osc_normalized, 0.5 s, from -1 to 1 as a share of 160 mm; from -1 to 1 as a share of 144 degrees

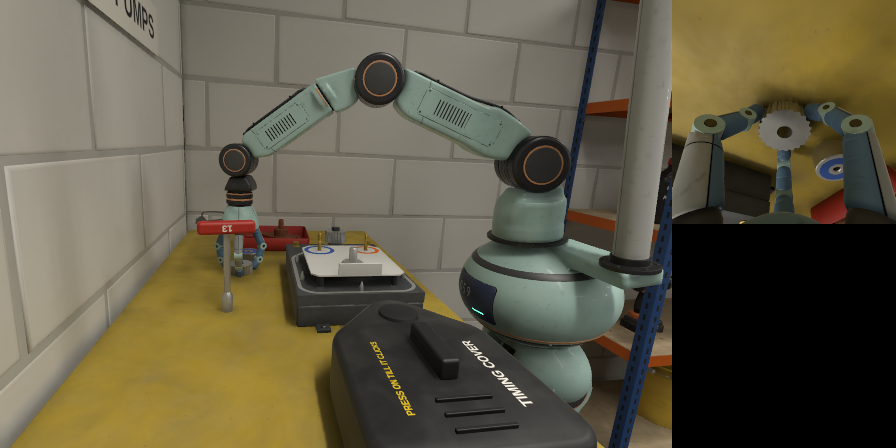R 608 -136 866, 0 0 -100, 1 -100 0, 53, tips 0 -33 147, 30 17 147, -30 17 147. Base. Camera 547 748 1161, -18 -96 -21, -98 17 5

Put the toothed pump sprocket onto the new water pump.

[0.000, 0.000, 0.000, 0.000, 0.000, 0.000, 0.53, 0.000, 0.207, -0.109, -0.252, -0.146, -0.188, 0.250, -0.147, -0.180, 0.000, 0.000, 0.000]
